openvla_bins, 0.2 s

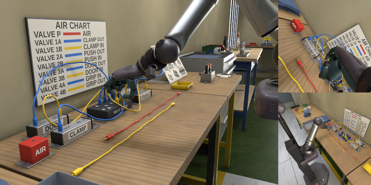R -71 17 866, -22 82 53, -96 -28 4, 14, tips 17 26 106, 17 68 108, 6 44 74, -10 40 67, -21 39 60. Base. Camera 366, -2 -97 -24

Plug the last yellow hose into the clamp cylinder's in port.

114 135 98 102 139 132 38 128 128 128 128 128 128 128 128 128 128 128 128 128 128 128 128 128 128
